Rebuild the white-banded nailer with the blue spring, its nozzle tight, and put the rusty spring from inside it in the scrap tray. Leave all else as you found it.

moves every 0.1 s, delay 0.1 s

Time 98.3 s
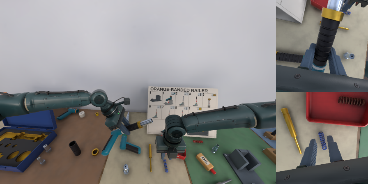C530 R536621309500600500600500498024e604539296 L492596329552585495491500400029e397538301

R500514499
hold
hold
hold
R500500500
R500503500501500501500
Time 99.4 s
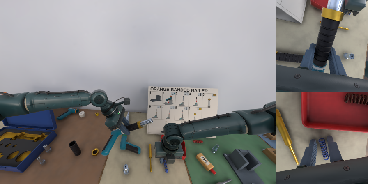C530 R535628309499600501600501498024e603542297 L492596329552585495491500400029e397538301

R500500500
hold
hold
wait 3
R501500500500500500476
hold
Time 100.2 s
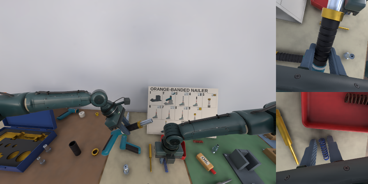C530 R535628309499600501600501498024e603542297 L492596329552585495491500400029e397538301

hold
hold
hold
hold
hold
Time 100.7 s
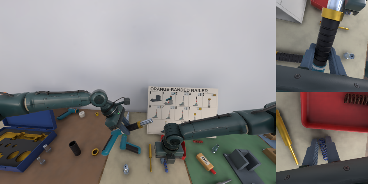C530 R536628309499600500600501498013e603542297 L492596329552585495491500400029e397538301

hold
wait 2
R500494500 L505498499
R500478500 L518498498
R501464500500501499500 L525498498
R505459500500504498500 L516498499
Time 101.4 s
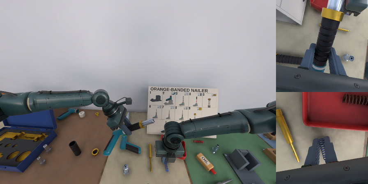C530 R536622309500600501600500497012e605538295 L498596329552585495491499400029e401538305

R512458502500510497500
R522457504500520493500e511472488
R530456506500527491500e510470486
R532455507502529490500
R531455507503529489500
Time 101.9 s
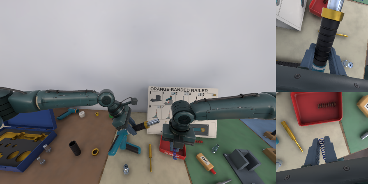C530 R547598311510599500593490465012e611523288 L500596329552585495491500400029e402538305

R529456507504529489500
R523459508505529489500
R511465509507529489500e486475500
R498471510508530488500e475474508
R488476511510531487500
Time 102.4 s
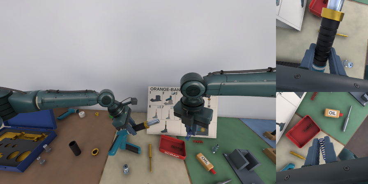C530 R557577316530595498557480421012e606510286 L500596329552585495491500400029e402538305

R482481512512531487500
R477483513513530487500e455481516
R475485512513528488500e450476510
R475489510513523490500e452478506
R476496508510516493500e462489506
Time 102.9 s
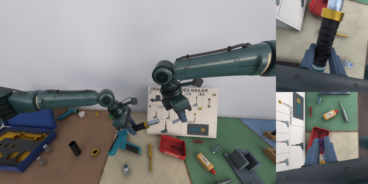C530 R546567322550586495502493400012e582499293 L500596329552585495491500400029e402538305

R478505505505508497500e473500508
R483509502
R491506501
hold
hold
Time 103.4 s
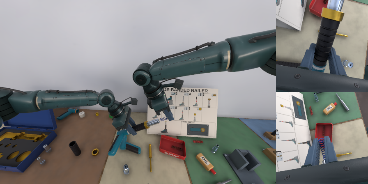C530 R538569324554584495491500400012e573500296 L500596329552585495491500400029e402538305

hold
R499501500
R497502500
R496503500
R496503500
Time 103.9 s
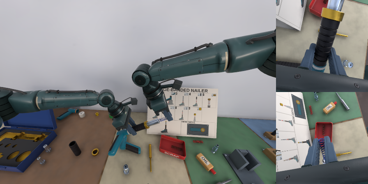C530 R537570324554584495491500400012e572501296 L500596329552585495491500400029e402538305

R495503500
R495503501
R495503501
R496502500
R496502500
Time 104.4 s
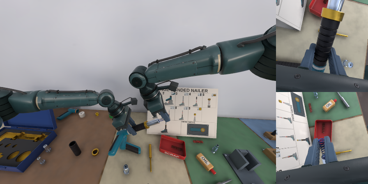C530 R534572324554584495492500400012e570502298 L500596329552585495491500400029e402538305

R495503500
R495503500
R495503500
R496503500
R496503500
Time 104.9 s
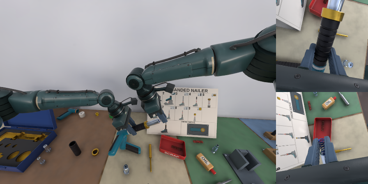C530 R532573325554584495491500400012e567503299 L500596329552585495491500400029e402538305

R495503500
R495502500
R497501500
hold
hold
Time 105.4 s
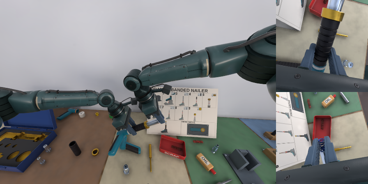C530 R530574325553584495491500400012e566504299 L500596329552585495491500400029e402538305

R500500500500500500514
hold
hold
hold
hold
hold
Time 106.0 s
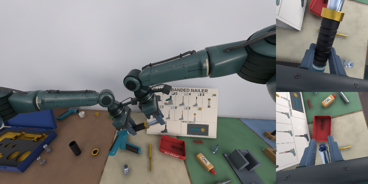C530 R530574325554584495491500400026e566504299 L500596329552585495491500400029e402538305

R499496500
R495484500
R498479496500499502500e503488492
R514490487499497506500e526488489
R530502480498495509500e548494488
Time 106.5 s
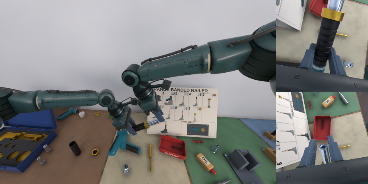C530 R530568323552586496493500400026e570500296 L500596329552585495491500400029e402538305

R539509476497494511500e560499484
R540513475497494512500
R540515475498494511500
R539518476498494511500
R537522477499494510500
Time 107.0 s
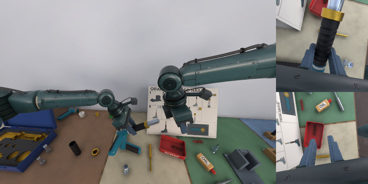C530 R550575311533594498505496400026e603504285 L500596329552585495491500400029e402538305

R535526479499495509500e548522469
R533529480499495508500e543524467
R531533480499495508500e540529465
R530536481499495508500
R530537481499495508500
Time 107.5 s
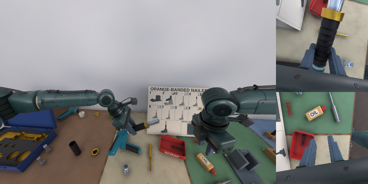C530 R569590299516599499516496401026e627519266 L500596329552585495491500400029e402538305

R530537481500495508500e530545452
R529537481500495508500e525546447
R530537481500495508500e517540443
R526531484501496506500e510528452
R514516491
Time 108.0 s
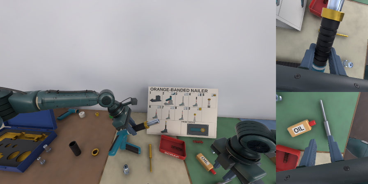C530 R585611289501600499525499403026e638540238 L500596329552585495491500400029e402538305

hold
hold
hold
R500515500
R501529501
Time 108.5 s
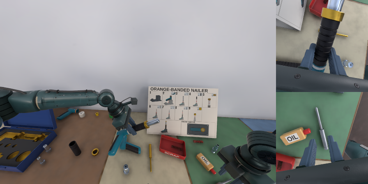C530 R587614288500600500526500404026e638541237 L500596329552585495491500400029e402538305

R501530500
R500524500
R500517500500500501500
R500511500
R500505499
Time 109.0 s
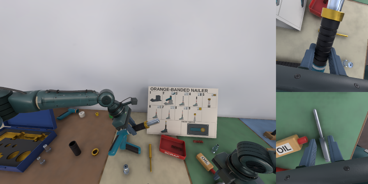C530 R587627289499600500526500403026e638542242 L500596329552585495491500400029e402538305

hold
hold
hold
R500500500500500500474
hold
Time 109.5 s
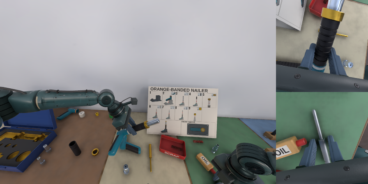C530 R587628288499600500526500403026e638543242 L500596329552585495491500400029e402538305

hold
hold
hold
hold
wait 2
R500491500
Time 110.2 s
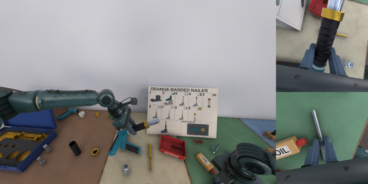C530 R587628288499600500526500403013e638543242 L500596329552585495491500400029e402538305

R500476500
R498466501500500499500
R495463504
R489464510500502496500
R481465517499505492500
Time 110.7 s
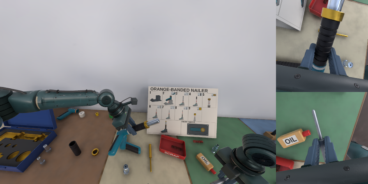C530 R586613290501600500526500403013e638540241 L500596329552585495491500400029e402538305

R475466521499507489500
R473466524500507489500
R472466524501507489500
R472467524501507489500
R472467524501507489500
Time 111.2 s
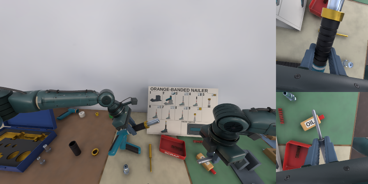C530 R572594301521598498513495401013e625527273 L500596329552585495491500400029e402538305

R472466524501507489500
R472466524501506489500
R472466524501506489500e452463527
R472466523502506489500e446452517
R473465523503506489500e443453510
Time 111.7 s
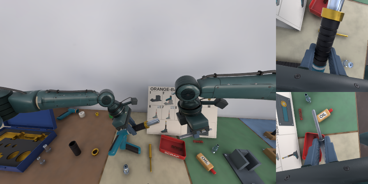C530 R556576315541591496499495400013e599509290 L500596329552585495491500400029e402538305

R474470521503505490500e448467508
R475480517502504492500e454478505
R478493511502502495500e463487504
R480503506e474496505
R485507502
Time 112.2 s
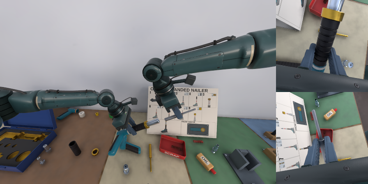C530 R543566323554584495492500400013e577498294 L500596329552585495491500400029e402538305

R493505500
hold
hold
R500500500
R498501501
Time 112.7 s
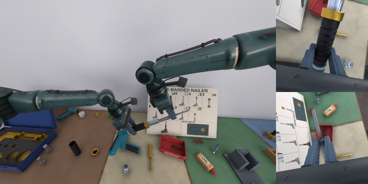C530 R540567324553584496492500400013e575498295 L500596329552585495491500400029e402538305

R497501502
R496501501
R495502500
R495503500
R496503500
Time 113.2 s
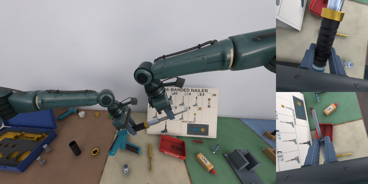C530 R538568324553584496492500400013e573499296 L500596329552585495491500400029e402538305

R496502500
R495502500
R495503500
R496503501
R496502501
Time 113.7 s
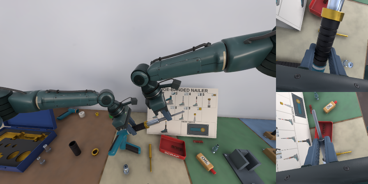C530 R536570324553584496492500400013e571501297 L500596329552585495491500400029e402538305

R496502500
R495502500
R495502500
R496503500
R496503500
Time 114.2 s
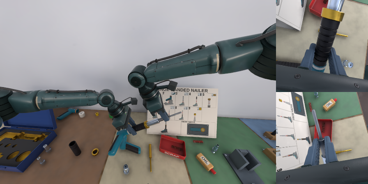C530 R533571325553584496492500400013e569502298 L500596329552585495491500400029e402538305

R496503500
R495502500
R495502500
R496502500
R496502501
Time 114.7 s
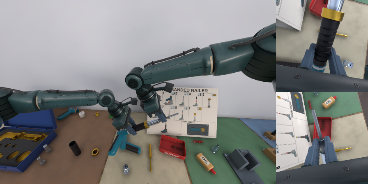C530 R531573325553584496492500400013e566503299 L500596329552585495491500400029e402538305

R496502501
hold
R499501499
hold
hold
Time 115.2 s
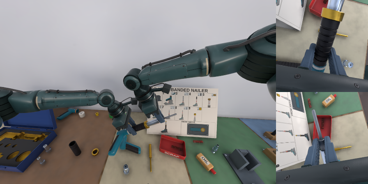C530 R529574325553584496492500400013e565503299 L500596329552585495491500400029e402538305

R500500500500500500519
hold
hold
hold
hold
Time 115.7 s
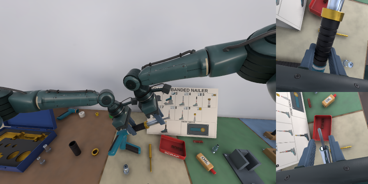C530 R529574325553584496492500400032e565503299 L500596329552585495491500400029e402538305

hold
R500497500
R496486500e496492496
R496477500500500501500e498488493
R514482499498497505500e522490491
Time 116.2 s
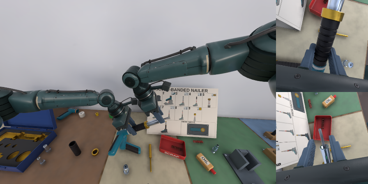C530 R528569325553585496492500400032e565501297 L500596329552585495491500400029e402538305

R537494498497494509500e550495489
R549504497497492511500e562501486
R550511496497492511500e563508483
R549517497497492510500e560514480
R549521497497492510500e557518477
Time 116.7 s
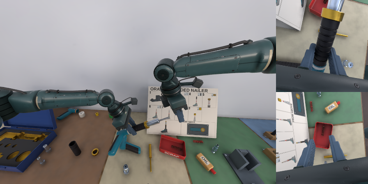C530 R552571324536593497506494400032e596502289 L500596329552585495491500400029e402538305

R549522496498492510500e554521473
R549522496498492510500e551523469
R548522497498492510500e546524466
R547522497499492510500
R545526497500491510500
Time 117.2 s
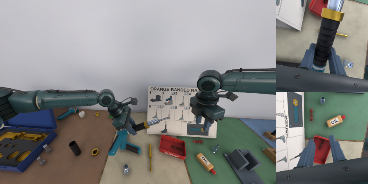C530 R579583322518598499523494403032e622516272 L500596329552585495491500400029e402538305

R542530497500492509500
R539534497500493507500
R535538497500494507500
R533542497500494506500
R530541498500495505500
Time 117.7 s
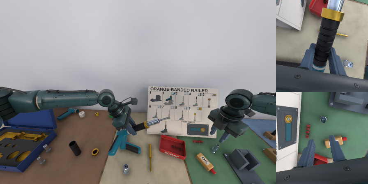C530 R599603321503600500536499407032e633530257 L500596329552585495491500400029e402538305

R518525499501497504500
R506508499
hold
hold
R499509501499500499500
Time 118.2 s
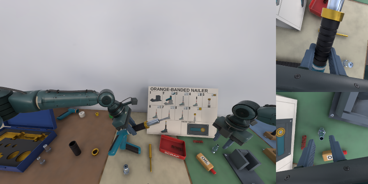C530 R604610321499600501538501408032e635534255 L500596329552585495491500400029e402538305

R498519501
R499526500
R500526500e499512506
R500522500e499513505
R500516500
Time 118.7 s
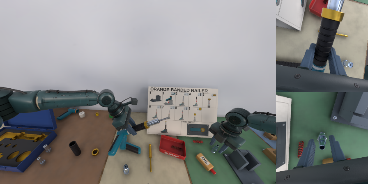C530 R603622321500600500538500408032e634538259 L500596329552585495491500400029e402538305

R500507500
hold
hold
R500500500500500500468
hold
hold
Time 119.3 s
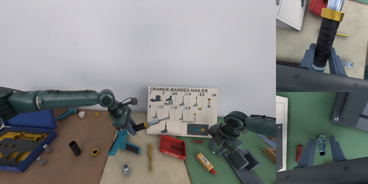C530 R604624321500600500538500408024e633539259 L500596329552585495491500400029e402538305

hold
hold
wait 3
R500491500
R499475500
R495464499501498502500
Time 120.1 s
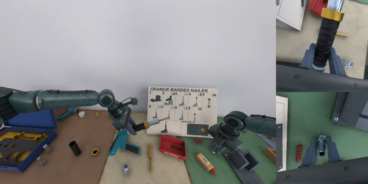C530 R603621321500600500538500408021e634538258 L500596329552585495491500400029e402538305

R489462500501494505500
R479463501501488510500
R466464501503482517500
R457464501506478521500
R455464502508477522500
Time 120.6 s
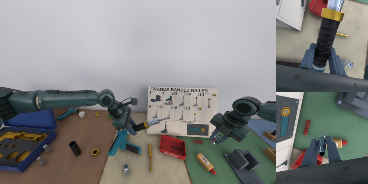C530 R592601321480598502556513418021e635536253 L500596329552585495491500400029e402538305

R456464502510477522500e500495498
R456463502512478522500e500497499
R455462502514479522500e500500500
R456463501515480521500
R457462502517481521500
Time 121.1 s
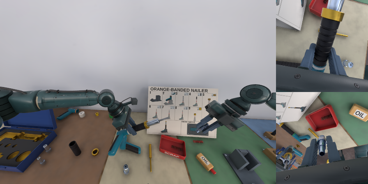C530 R567580322442581506570554454021e635535253 L500596329552585495491500400029e402538305

R457461502519482521500
R459466501518485519500
R464476501515489515500
R470489501510493510500e496500511
R476502501
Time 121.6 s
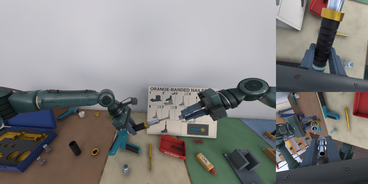C530 R546564323417555507555583494021e634536258 L500596329552585495491500400029e402538305

R484507501
R494505501
hold
hold
hold
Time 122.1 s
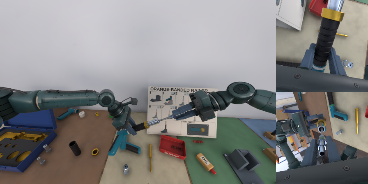C530 R540566324416553507553585496021e633536260 L500596329552585495491500400029e402538305

R499500500
R498501502
R496502502
R496503501
R496503500
R495502500
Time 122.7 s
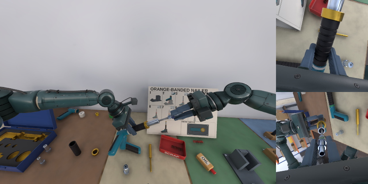C530 R539567324416554507553584495021e632537262 L500596329552585495491500400029e402538305

R495502500
R495503500
R495503500
R496503500
R496503500
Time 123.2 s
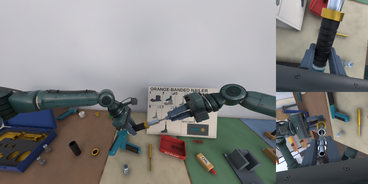C530 R536568325416554507553584495021e631537264 L500596329552585495491500400029e402538305

R495503500
R495503500
R495502500
R495502500
R495503500
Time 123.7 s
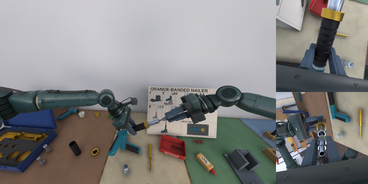C530 R533570325416554507553584495021e630537266 L500596329552585495491500400029e402538305

R496503500
R496503500
R495503500
R495502500
R495502500
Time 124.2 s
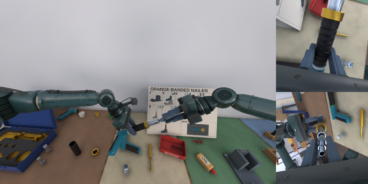C530 R531572325416554507553584495021e630538268 L500596329552585495491500400029e402538305

R496503501
R496503501
R496503500e498496503
R495503500e498496503
R495502500 Le498500499
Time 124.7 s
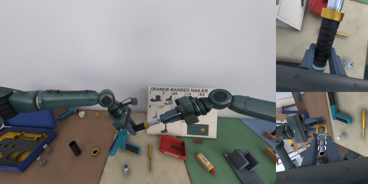C530 R528573326416553507553585495021e628537270 L500596329552585495491500400029e402538305

R496502500
R500500500 L500498500
hold
hold
R500500499
hold
